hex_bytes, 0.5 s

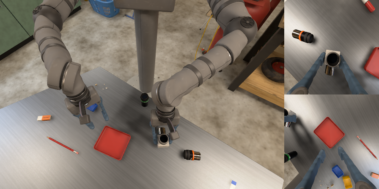R -191 557 205, 10 98 -15, -84 0 -54, 47. L 69 632 147, 1 94 -34, -100 0 -3, 43. Camera 662, -2 87 50, 100 3 0

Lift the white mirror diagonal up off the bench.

8008008008008008009FA7B98EA68D8B380160BBBE
